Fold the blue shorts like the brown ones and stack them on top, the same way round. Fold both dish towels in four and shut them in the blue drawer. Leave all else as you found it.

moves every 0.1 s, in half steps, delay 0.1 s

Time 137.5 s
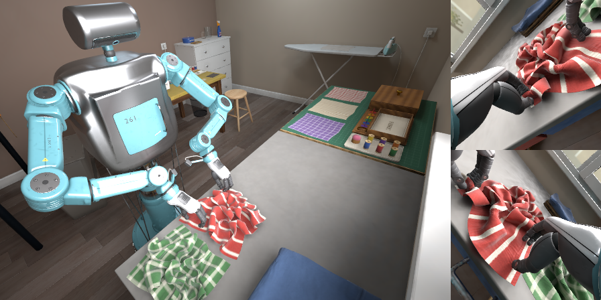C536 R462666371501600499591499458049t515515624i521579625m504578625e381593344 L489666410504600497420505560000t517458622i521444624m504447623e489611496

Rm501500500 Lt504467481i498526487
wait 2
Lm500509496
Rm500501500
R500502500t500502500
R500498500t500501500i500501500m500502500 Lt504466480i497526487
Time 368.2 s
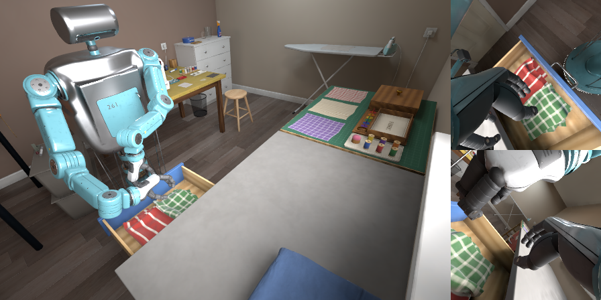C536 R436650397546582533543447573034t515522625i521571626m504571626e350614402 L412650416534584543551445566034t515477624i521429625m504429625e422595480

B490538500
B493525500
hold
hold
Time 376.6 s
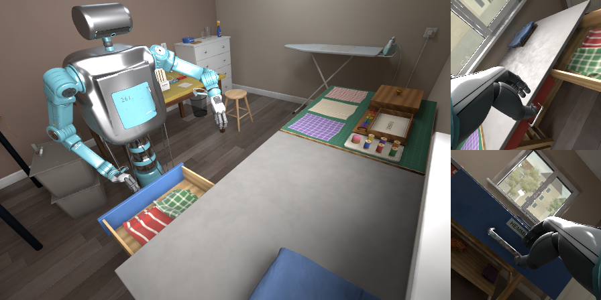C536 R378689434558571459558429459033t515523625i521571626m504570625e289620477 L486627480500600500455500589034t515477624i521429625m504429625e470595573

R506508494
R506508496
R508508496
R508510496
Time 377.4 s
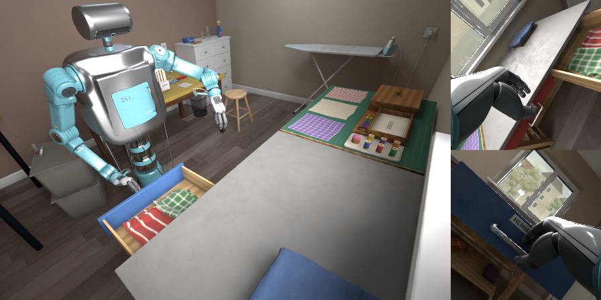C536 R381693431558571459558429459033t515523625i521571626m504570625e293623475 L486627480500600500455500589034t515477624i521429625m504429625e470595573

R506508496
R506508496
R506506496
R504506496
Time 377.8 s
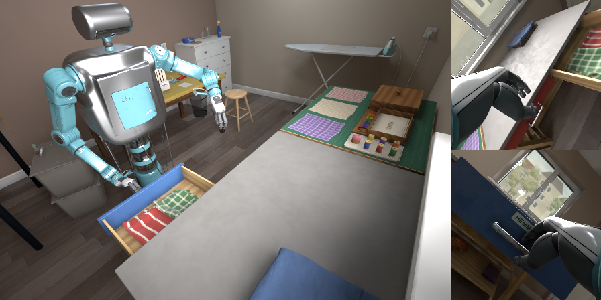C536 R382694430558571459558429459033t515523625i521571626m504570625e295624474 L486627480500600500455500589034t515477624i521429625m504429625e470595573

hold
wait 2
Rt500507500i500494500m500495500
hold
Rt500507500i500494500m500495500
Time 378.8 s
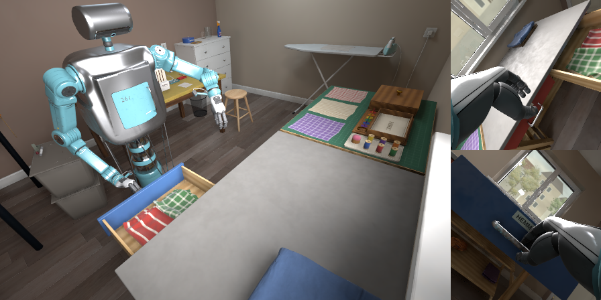C536 R383695430558571459558429459015t515532625i521562626m504562626e296625473 L486627480500600500455500589034t515477624i521429625m504429625e470595573

Rt500506500i500494500m500494500
Rt500501499i500493499m500494499
Ri500494499m500494499
Rt500508498m500499499
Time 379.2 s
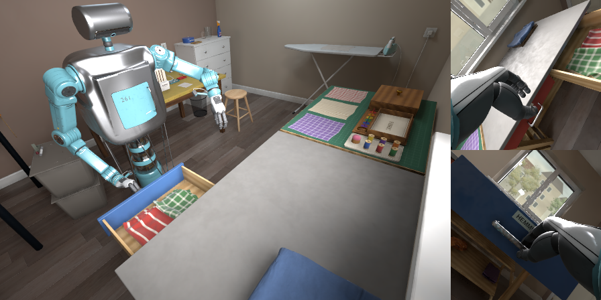C536 R382695430557571459558429459004t515537625i521555626m504555626e296625473 L486627480500600500455500589034t515477624i521429625m504429625e470595573

Rt502522493i499490496m500496498
Rt503532487i499483492m500494496
Rt504535483i499480489m501492495
Ri500479489m501493496
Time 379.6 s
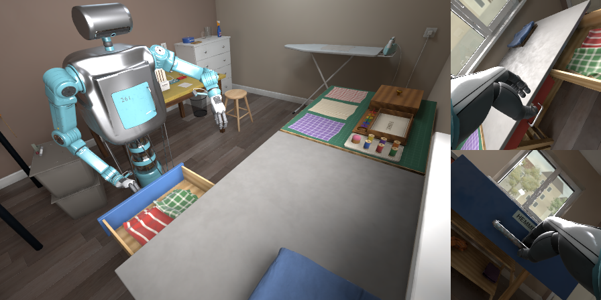C536 R382696430557571459558430459000t515540624i519553625m504552624e296625473 L486627480500600500455500589034t515477624i521429625m504429625e470595573

R502494498i502480490
R504492496
R508492494
R516492488
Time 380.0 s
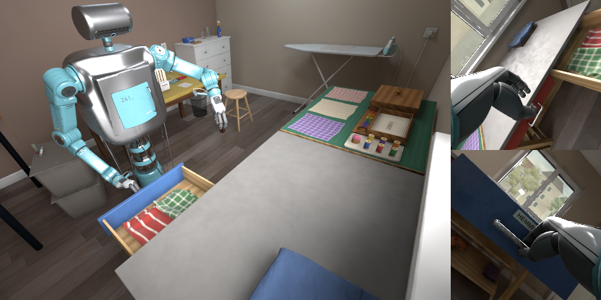C536 R383696430557571459558430459000t515541624i520551625m505549623e296625473 L486627480500600500455500589034t515477624i521429625m504429625e470595573

R524492482
R532490474 L500500500
R538488468500502500500i499485492
R540488466
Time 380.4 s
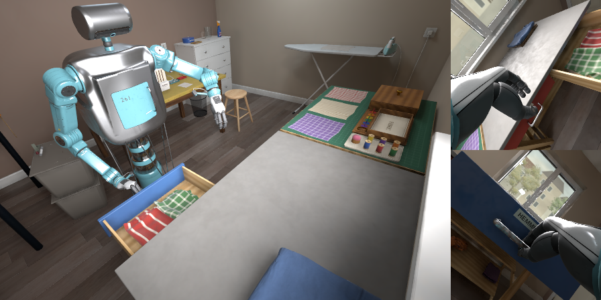C536 R385696428557571459558430459000t515541624i521548624m505548622e299626472 L486626480500600500455500589034t515477624i521429625m504429625e470595573

R540488468
R540488466500502500500
R542488466
R542488466500502500500
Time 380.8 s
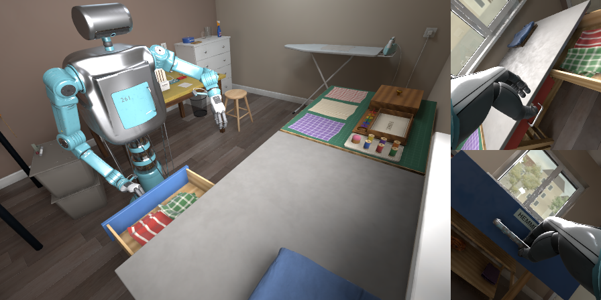C536 R392696422556572459558431458000t514541624i520549624m505548622e303629470 L486626480500600500455500589034t515477624i521429625m504429625e470595573

R540488466
R540488468502502500500
R542488468
R542488468
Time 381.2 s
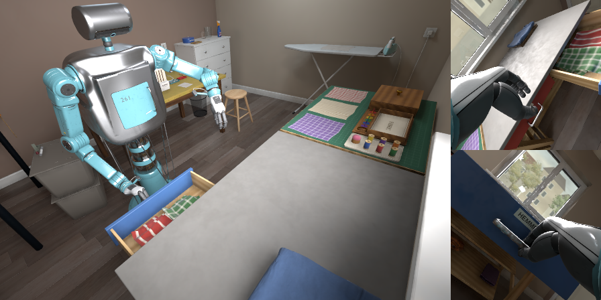C536 R398696417555573459558431457000t514541624i520549624m505548622e308631467 L486626480500600500455500589034t515477624i521429625m504429625e470595573

R542488468500500502500
R542488468500502502500
R542488468
R542488468
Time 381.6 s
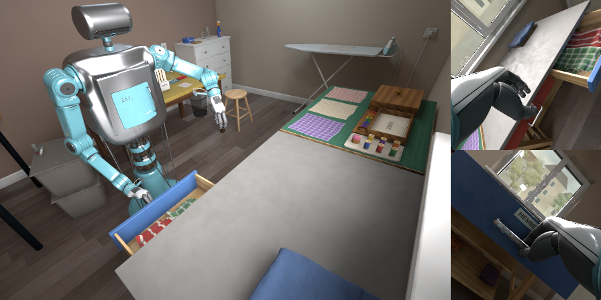C536 R405697411554574459559433456000t514541624i520549624m505548622e314633464 L486626480500600500455500589034t515477624i521429625m504429625e470595573

R542488468
R542488468500502500500
R542488468
R542486468
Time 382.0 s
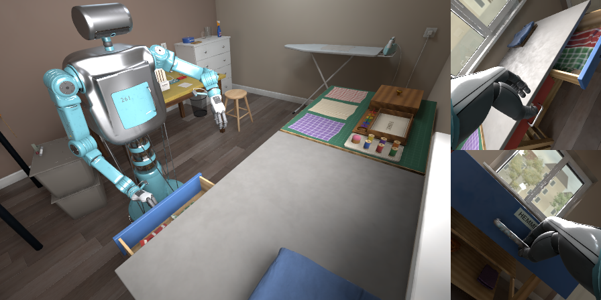C536 R411697406553574459559433455000t514541624i520549624m505548622e320634461 L486626480500600500455500589034t515477624i521429625m504429625e470595573

R542486468500502500500
R542486468
R544486468502502500500
R544488468
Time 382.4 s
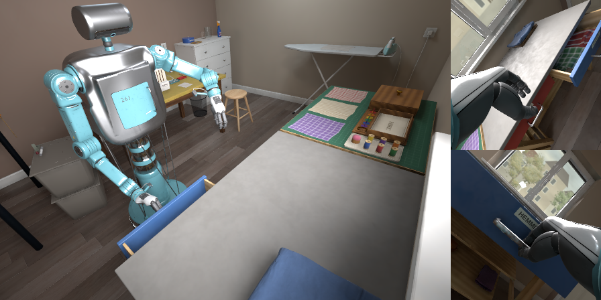C536 R418697401553575459559433454000t514541624i520548624m505548622e327634457 L486626480500600500455500589034t515477624i521429625m504429625e470595573

R542488468
R542486470
R542486470500502500500
R542486470
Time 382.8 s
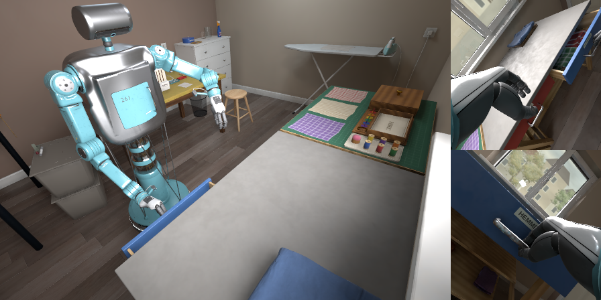C536 R424697395552575459559434453000t514541624i520548623m505548622e334634453 L486626480500600500455500589034t515477624i521429625m504429625e470595573

R540486470
R536486474500500500500
R532486480
R524486486500502500500
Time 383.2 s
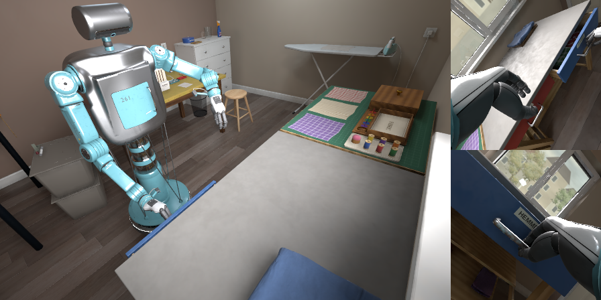C536 R430697390551576459559434453000t514541624i520548623m505548622e341632448 L486626480500600500455500589034t515477624i521429625m504429625e470595573

R520486490
hold
hold
hold
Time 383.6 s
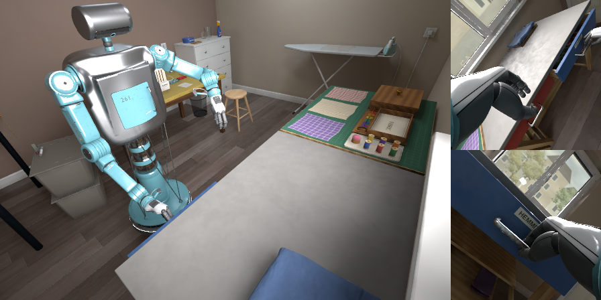C536 R432697389551576459559435452000t514541624i520548623m505548622e344632447 L486626480500600500455500589034t515477624i521429625m504429625e470595573

R514486494
R516486490
R520486488
R522486488
R522486488
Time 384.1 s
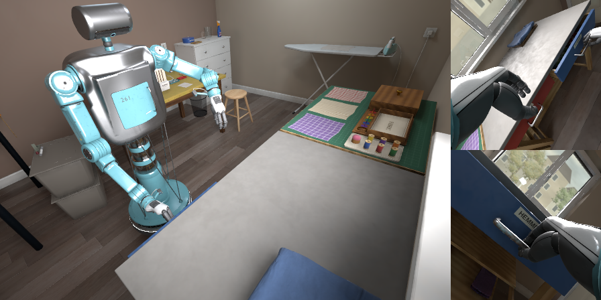C536 R432697388551576459559435452000t514541624i520548623m505548622e345631446 L486626480500600500455500589034t515477624i521429625m504429625e470595573

R522486488
R522486488
R522486488
R522486488
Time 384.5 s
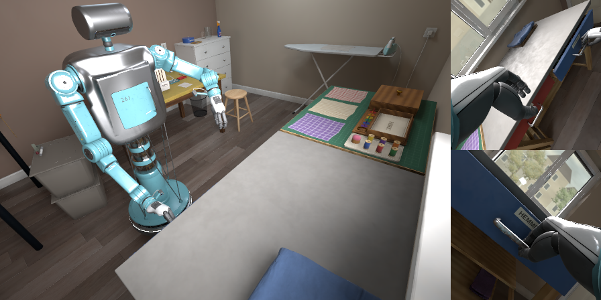C536 R434697387551576459559435452000t514541624i520548623m505548622e348631445 L486626480500600500455500589034t515477624i521429625m504429625e470595573

R522486488
R522486488
R522486488
R522486488
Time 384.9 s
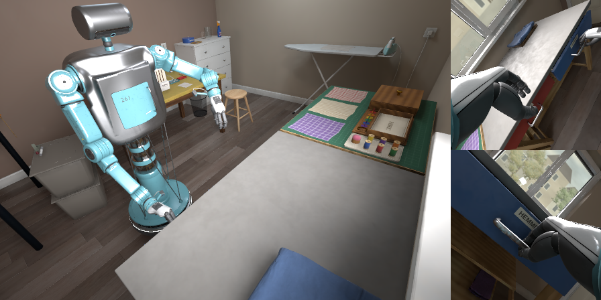C536 R436697385551576459559435452000t514541624i520548623m505548622e351629443 L486626480500600500455500589034t515477624i521429625m504429625e470595573

R522486488
R522486488
R522486488
R522486488
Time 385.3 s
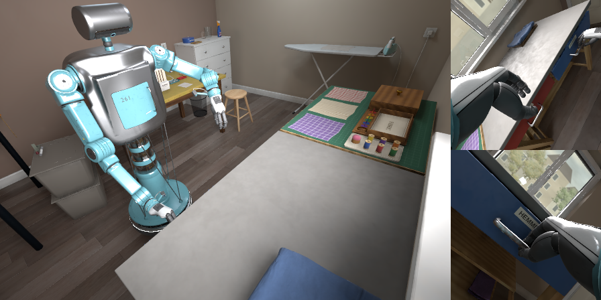C536 R438697384551576459559435452000t514541624i520548623m505548622e354628441 L486626480500600500455500589034t515477624i521429625m504429625e470595573

R522486488
R522486488
R524486488
R524486488
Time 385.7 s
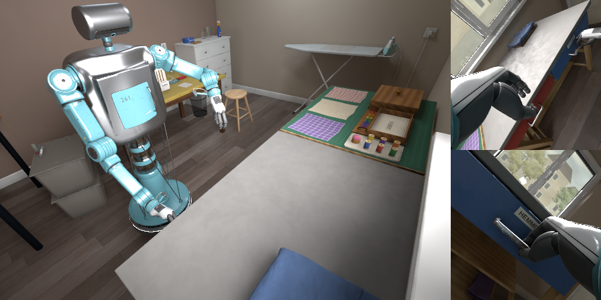C536 R439697382551576459559435452000t514541624i520548623m505548622e357626439 L486626480500600500455500589034t515477624i521429625m504429625e470595573

R524486488
R522486488
hold
hold
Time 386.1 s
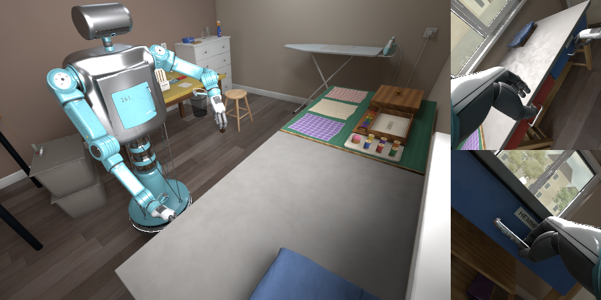C536 R441697381551576459559435452000t514541624i520548623m505548622e364622436 L486626480500600500455500589034t515477624i521429625m504429625e470595573

hold
R514486496t505529486i500487493m500499499
R512486498t503513494i500499498m499507502
R510486498t502493499i501514501m499516503
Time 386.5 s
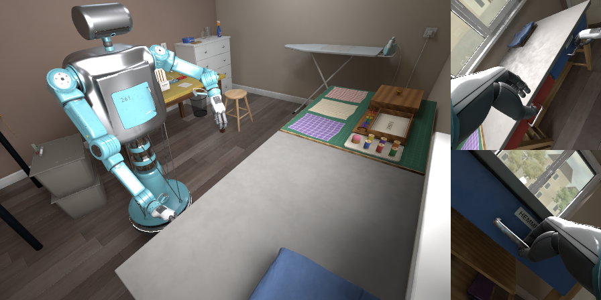C536 R441697381550576459559435452000t513541624i520548623m505548622e364622436 L486626480500600500455500589034t515477624i521429625m504429625e470595573

R506486498t502485500i501518502m500514502
R502490502t503485500i502518502m500515502
R498498504t502489500m500513503
Rt501495500m500514503
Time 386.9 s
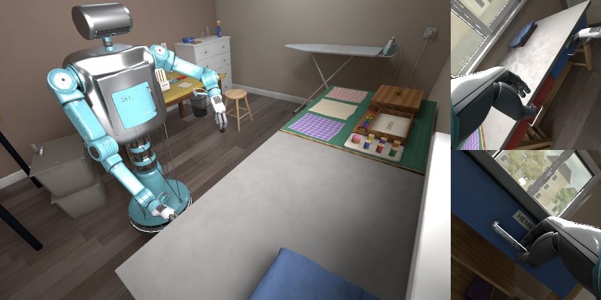C536 R442695381551575459558434453018t515528624i520564625m504558623e360624438 L486626480500600500454500589034t515477624i521429625m504429625e470595573

Rt499500500i500501501m500513503
Rm499513503
Rt499502500m499513503
Rm499513503
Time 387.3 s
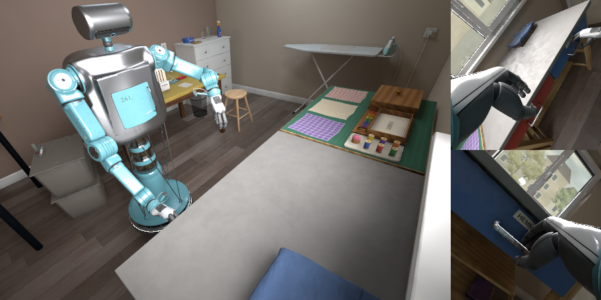C536 R441695382551575459558434452027t515524624i521568626m504564624e359625438 L486627480500600500455500589034t515477624i521429625m504429625e470595573

Rm499514503 Lt500503500i500498500m500497500
R502496498 Lt500509500i500492500m500492500
R500492498m499514503 Lt500514500i500487500m500487500
R498488500m499514503 Lt500517500i500483500m500483500
R494484504 Lt500519500i500482500m500482500
